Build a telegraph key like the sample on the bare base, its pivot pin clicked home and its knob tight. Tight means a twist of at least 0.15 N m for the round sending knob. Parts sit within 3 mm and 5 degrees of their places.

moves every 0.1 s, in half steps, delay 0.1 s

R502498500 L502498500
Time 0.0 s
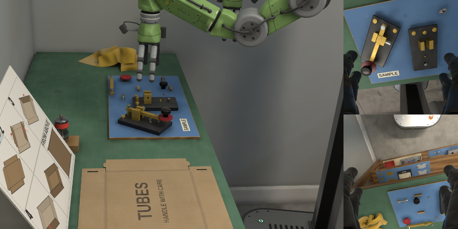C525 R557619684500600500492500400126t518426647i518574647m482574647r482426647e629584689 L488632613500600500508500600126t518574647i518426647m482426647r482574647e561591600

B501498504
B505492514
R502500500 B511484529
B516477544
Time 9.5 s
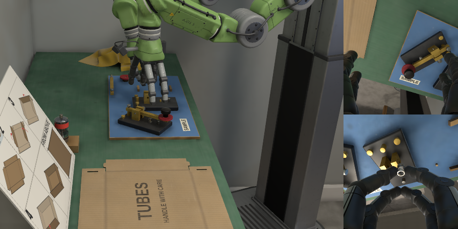C525 R490649635533594491524501597008t518489646i518513646m482506646r482494646e534584685 L488632574500600500456500590126t518574647i518426647m482426647r482574647e558592600

R549534486499488497500
R522536494
R508530498
R502516501
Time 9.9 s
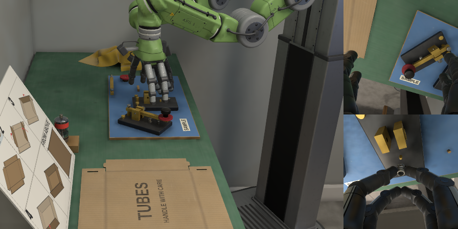C525 R502655632534594495514500599008t518489646i518513646m482506646r482494646e539587684 L488632574500600500456500590126t518574647i518426647m482426647r482574647e557592600

hold
hold
hold
R502504501
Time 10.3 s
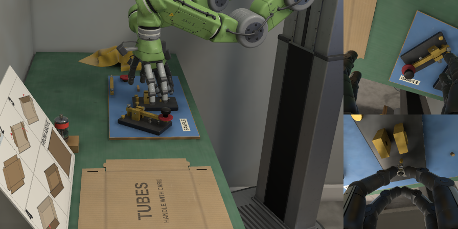C525 R502657631535594495514500599008t518489646i518513646m482506646r482494646e539588684 L488632574500600500456500590126t518574647i518426647m482426647r482574647e558592600

R502510501
R501514503
R501512503
R503512502
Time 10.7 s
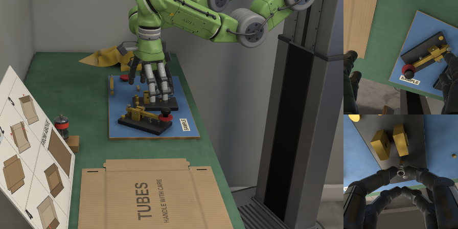C525 R502659631535594495514500599008t518489646i518513646m482506646r482494646e539588684 L488632574500600500456500590126t518574647i518426647m482426647r482574647e557592600

R503510502
R502506501
hold
hold
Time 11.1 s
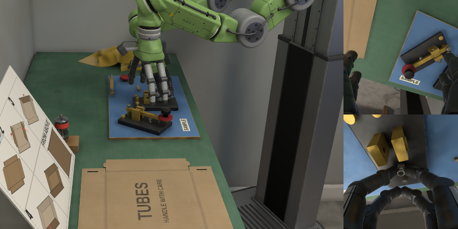C525 R502661632535594495514500599008t518489646i518513646m482506646r482494646e539589684 L488632574500600500456500590126t518574647i518426647m482426647r482574647e558592600

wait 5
Rt500503499i500496499m500497499r500503499
Rt500501500i500499500m500499500r500501500
Rt500499500i500501500m500501500r500499500
Rt500498500i500502500m500502500r500498500
Rt500497500i500502500m500502500r500498500
R502500501t500497500i500503500m500503500r500497500
Rt500493500i500507500m500511500r500489500
Ri500505500m500511500
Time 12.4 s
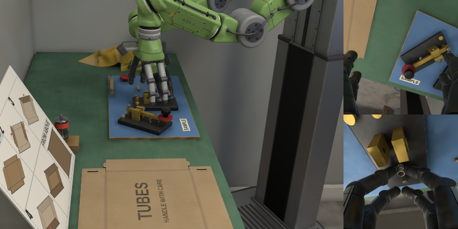C525 R502662632535594495514500599014t518486647i518515647m482509646r482491646e539589684 L488632574500600500456500590126t518574647i518426647m482426647r482574647e557592600

Ri500503500r500491500
hold
hold
hold
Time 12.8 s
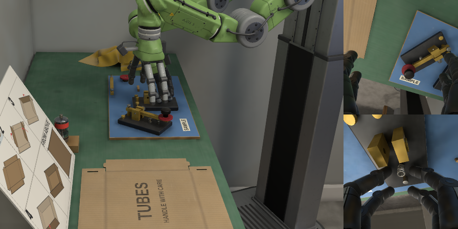C525 R502662632535594495514500599024t518480647i518520647m482519646r482481646e539589684 L488632574500600500456500590126t518574647i518426647m482426647r482574647e557592600

R501486503
R500472504
R491452511501508503500
R478442522502518505500
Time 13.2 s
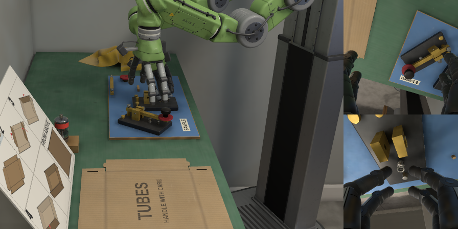C525 R502658632534594494515501599024t518480647i518520647m482520646r482480646e539589684 L488632574500600500456500590126t518574647i518426647m482426647r482574647e557592600

R454456541504538509500
R432482561505556512500
R420496570507564516500
R420500570510566515500
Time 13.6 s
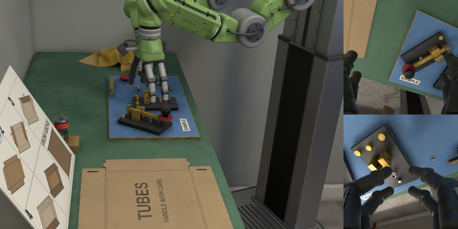C525 R490651641525596488544500590024t518480647i518520647m482520646r482480646e540588690 L488632574500600500456500590126t518574647i518426647m482426647r482574647e557592600

R419498567513566514500
R421500568513566514500
R419498567516566513500
R421500568517566511500
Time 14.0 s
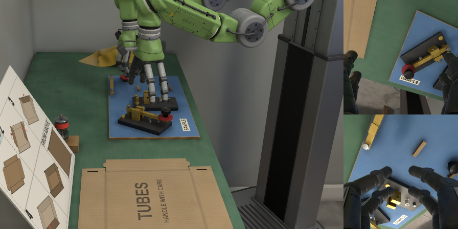C525 R473651655509599488580500560024t518480647i518520647m482520646r482480646e538590695 L488632574500600500456500590126t518574647i518426647m482426647r482574647e557592600

R419500567517566510500
R424504563517562507500
R445524545513546505500
R469546526508526502500
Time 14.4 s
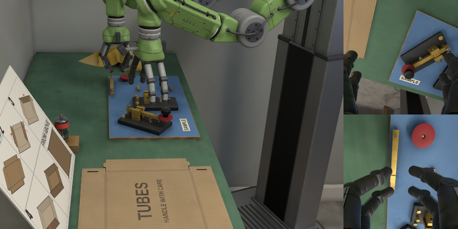C525 R456652669501600497598500519024t518480647i518520647m482520646r482480646e530590696 L488632574500600500456500590126t518574647i518426647m482426647r482574647e558592600

R490548510503510502500
R499534502
R505516498
R504504500
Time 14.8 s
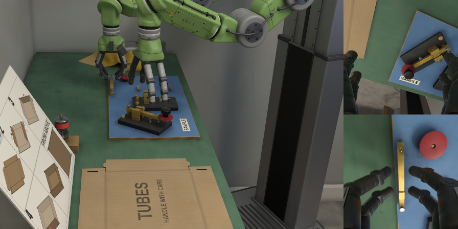C525 R454661671501600500599500511024t518480647i518520647m482520646r482480646e527591695 L488632574500600500456500590126t518574647i518426647m482426647r482574647e558592600

hold
hold
R501508498
R501516498
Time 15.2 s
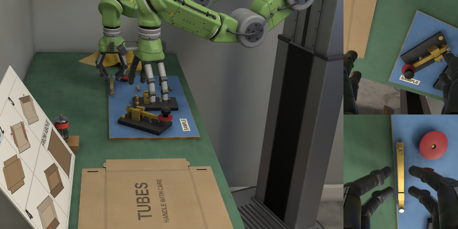C525 R454661671500600500599500511024t518480647i518520647m482520646r482480646e527592695 L488632574500600500456500590126t518574647i518426647m482426647r482574647e558592600

R503522499
R503520499
R502520501
R502516501
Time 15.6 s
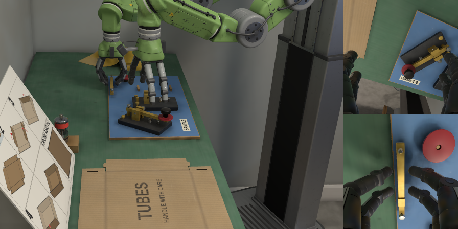C525 R454666671500600500599500511024t518480647i518520647m482520646r482480646e527593695 L488632574500600500456500590126t518574647i518426647m482426647r482574647e558592600

hold
hold
hold
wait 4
R503498499t500505500i500495500m500496500r500504500
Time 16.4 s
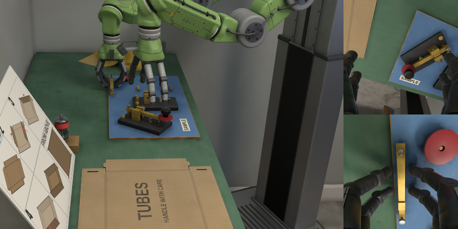C525 R454667671500600500599500512024t518480647i518520647m482520646r482480646e527593695 L488632574500600500456500590126t518574647i518426647m482426647r482574647e558592600

hold
Rt500505500i500495500m500496500r500504500
Rt500505500i500495500m500496500r500504500
Rt500505500i500495500m500496500r500504500
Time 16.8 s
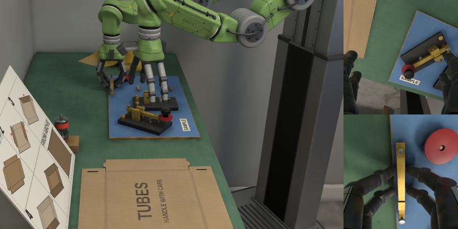C525 R454667671500600500599500512015t518485647i518515647m482516646r482484646e527593695 L488632574500600500456500590126t518574647i518426647m482426647r482574647e558592600

Rt500505500i500495500m500496500r500504500
Rt500501500i500499500m500495500r500504500
Rm500501500r500504500
Rt500505498i500492497m500494498r500505498
Rt500514494i500479491m500482492r500517492
Rt500522489i500469483m500471484r500527484
Rt500523487i500467480m500469481r500530482
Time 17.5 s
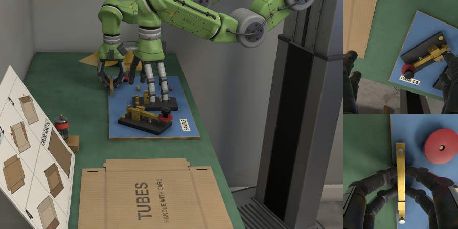C525 R454667671500600500599500512008t518489647i518512647m482512646r482489646e527593695 L488632574500600500456500590126t518574647i518426647m482426647r482574647e558592600

Ri500468481m500470483r500529483
Rt500522488
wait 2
R503486502
R503470502
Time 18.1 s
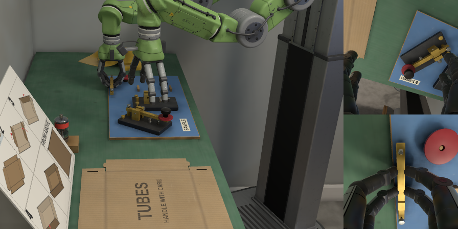C525 R454668671500600500599500512006t518490646i518512647m482511646r482489646e527593695 L488632574500600500456500590126t518574647i518426647m482426647r482574647e558592600

R503446499500502500500e498478499 Le496498500
R507426495500506500500
R528426479500526500500
R550442459501548498500
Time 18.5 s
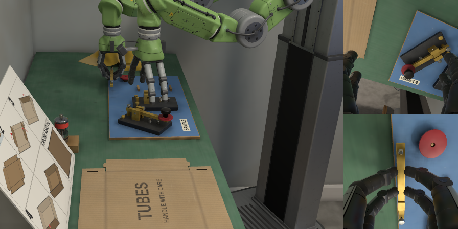C525 R454658670500600500600500510006t518490646i518512647m482511646r482489646e528590695 L488632574500600500456500590126t518574647i518426647m482426647r482574647e557592600

R568466444501564498500
R577486435501574498500
R583498434500578500500
R580500434500580500500
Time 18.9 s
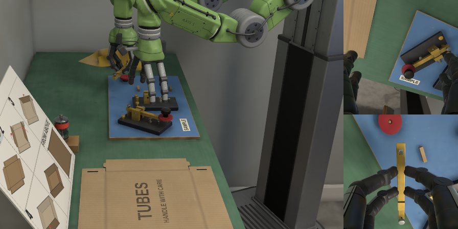C525 R466650660500600500595500469006t518490646i518512647m482511646r482489646e536592694 L488632574500600500456500590126t518574647i518426647m482426647r482574647e557592600

R580500434498578499500
R580498434498578499500
R581498433498578499500
R579498436499578497500
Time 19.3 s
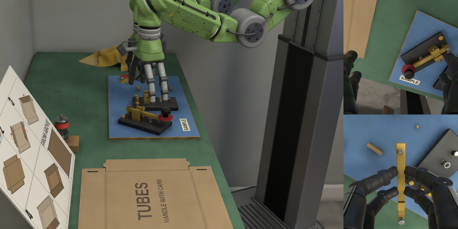C525 R482650646499600500563501423006t518490646i518512647m482511646r482489646e545597692 L488632574500600500456500590126t518574647i518426647m482426647r482574647e557592600

R573502442499572497500
R561506452498560499500
R537514470498536499500
R516520488498514499500
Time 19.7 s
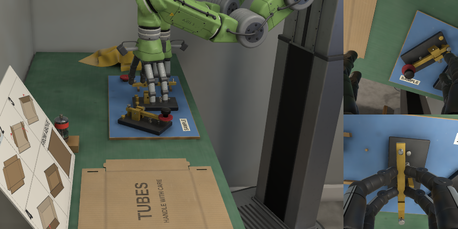C525 R497651634500600501518501402006t518490646i518512647m482511646r482489646e550600689 L488632573500600500456500590126t518574647i518426647m482426647r482574647e557592600

R503514499
hold
hold
hold
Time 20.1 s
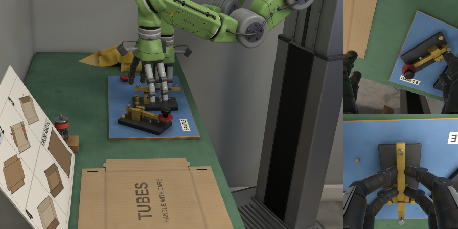C525 R499654632500600500511500401006t518490646i518512647m482511646r482489646e550601689 L488632574500600500456500590126t518574647i518426647m482426647r482574647e557592600

hold
R502502501
R501508503
R503510504
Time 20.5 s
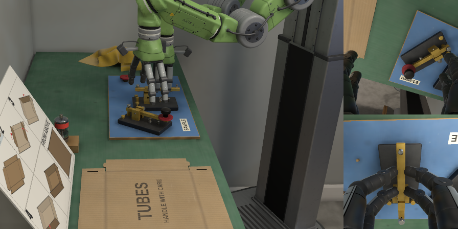C525 R499655632500600500512500401006t518490646i518512647m482511646r482489646e551601689 L488632574500600500456500590126t518574647i518426647m482426647r482574647e557592600

R503510504499498502500
R502510501
R502510501
R502508501
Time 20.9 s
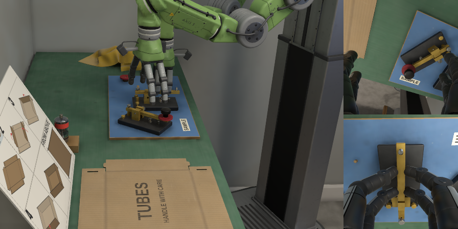C525 R499657632500600500513500401006t518490646i518512647m482511646r482489646e551602690 L488632574500600500456500590126t518574647i518426647m482426647r482574647e557592600

R502508501
R502510501
R502508501
R502504501
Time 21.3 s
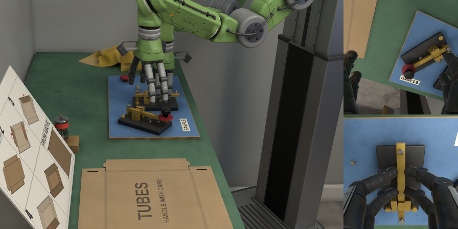C525 R499660633500600500513500401006t518490646i518512647m482511646r482489646e551603690 L488632574500600500456500590126t518574647i518426647m482426647r482574647e557592600

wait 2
Rt500521489i500469482m500472484r500528484
R502498501t500510496i500484493m500486494r500514494
Rt500499500i500499500m500499500r500501500
Ri500501500m500501500r500499500
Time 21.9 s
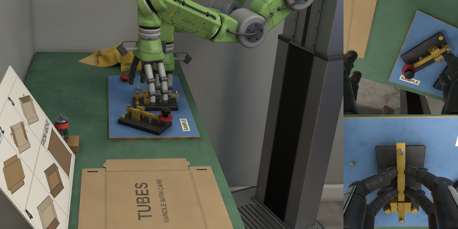C525 R499660632500600500513500401006t518490646i518512647m482511646r482489646e551603690 L488632574500600500456500590126t518574647i518426647m482426647r482574647e557592600

Rt500499500i500502500m500501500r500499500
Rt500499499i500502499m500502499r500499499
Rt500497499i500503499m500503499r500497499
Rt500492500i500507500m500508500r500492500
Ri500506500
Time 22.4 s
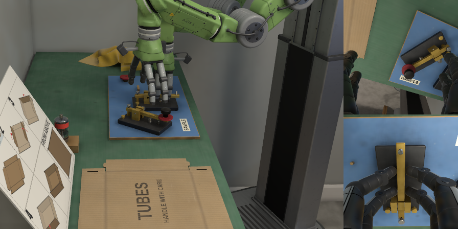C525 R499660632500600500513500401014t518486646i518515646m482515646r482486646e551603690 L488632574500600500456500590126t518574647i518426647m482426647r482574647e557592600

Rm500504501r500495501
hold
hold
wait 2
Re496512495 Le498496499
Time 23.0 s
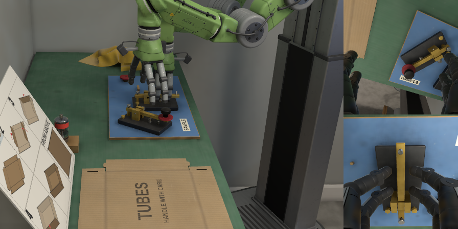C525 R499660632500600500513500401026t518479647i518521646m482520647r482479646e551603690 L488632574500600500456500590126t518574647i518426647m482426647r482574647e557592600

hold
Re494518494
R501492503e496514495 Le498496499
R501478503
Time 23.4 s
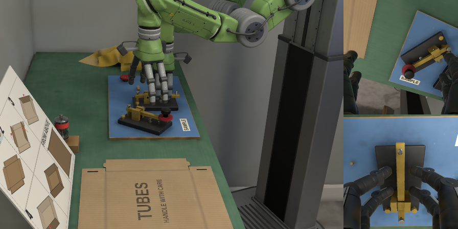C525 R499660632500600500513500401026t518479647i518521646m482520647r482479646e551605689 L488632573500600500456500590126t518574647i518426647m482426647r482574647e557591600

R503468520500488500500
R504466550501466498500
R502474583501444498500
R501486606500428500500
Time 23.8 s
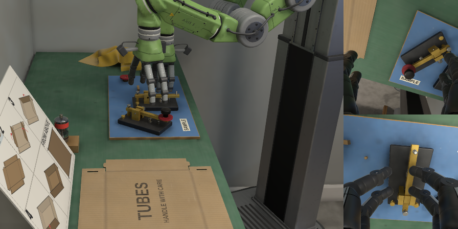C525 R499654639500600500528500404026t518479647i518521646m482520647r482479646e552606692 L488632573500600500456500590126t518574647i518426647m482426647r482574647e558591600

R501498617502420501500
R502502620502416501500
R501500617503416499500
R503500618503416499500
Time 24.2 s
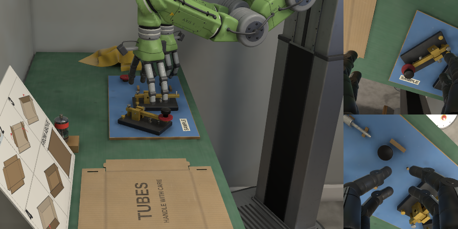C525 R499653662500600499575499434026t518479647i518521646m482520647r482479646e561606704 L488632574500600500456500590126t518574647i518426647m482426647r482574647e558591600

R502500620502416501500
R502500620502416501500
R503510607503424502500
R503526589504438500500
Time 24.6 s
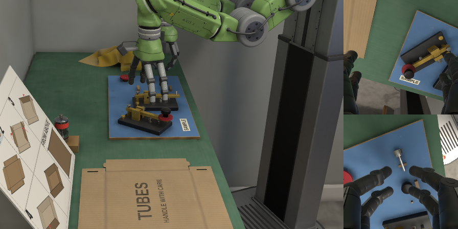C525 R499653686500600499599500487026t518479647i518521646m482520647r482479647e571603710 L488632574500600500456500590126t518574647i518426647m482426647r482574647e557591600

R502534558503458499500
R501534528502480501500
R501524507
R502512501
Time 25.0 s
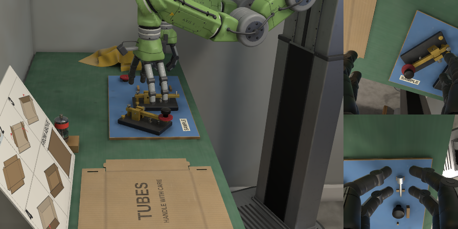C525 R499660697500600499599500512026t518479647i518521646m482520647r482479646e575603710 L488632574500600500456500590126t518574647i518426647m482426647r482574647e557591600

hold
hold
hold
R502506501
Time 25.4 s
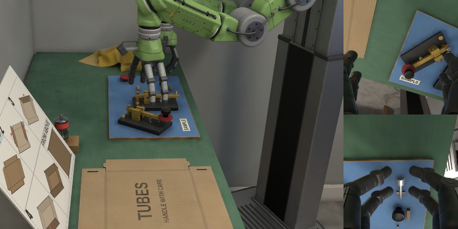C525 R499661697500600500599500512026t518479647i518521646m482520647r482479646e575603710 L488632574500600500456500590126t518574647i518426647m482426647r482574647e558591600

R500516500500502500500
R500522500
R500522500
R502518501
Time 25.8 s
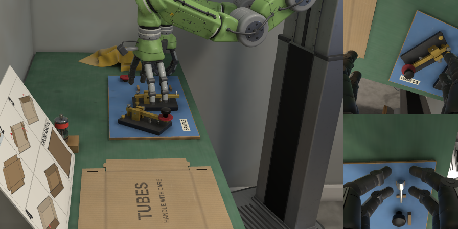C525 R499664696500600500599500511026t518479647i518521646m482520647r482479646e575604710 L488632574500600500456500590126t518574647i518426647m482426647r482574647e557591600

R503516502
R503510499
hold
hold
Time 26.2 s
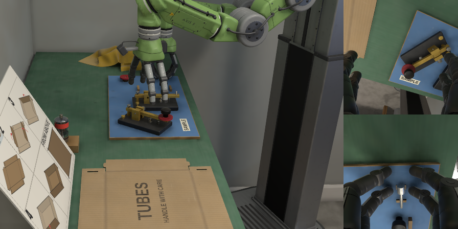C525 R499667696500600500599500511026t518479647i518521646m482520647r482479646e575605710 L488632574500600500456500590126t518574647i518426647m482426647r482574647e558591600

R502498501
Rt500503500i500497500m500497500r500503500
Rt500505500i500495500m500495500r500505500
Rt500505500m500495500
Rt500505500i500495500m500495500r500505500
Rt500505500i500495500m500495500r500505500
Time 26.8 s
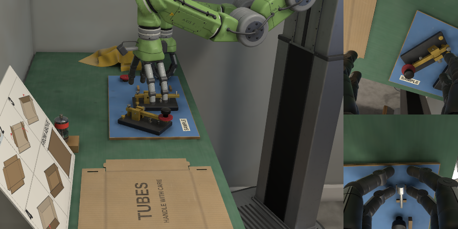C525 R499667696500600500599500511017t518484647i518517647m482516647r482484647e575605710 L488632574500600500456500590126t518574647i518426647m482426647r482574647e557591600

Rt500505500i500495500m500495500r500505500
Rt500505500i500495500m500495500r500505500
Rt500505500i500495500m500499500r500501500
Rt500505500i500495500r500500499
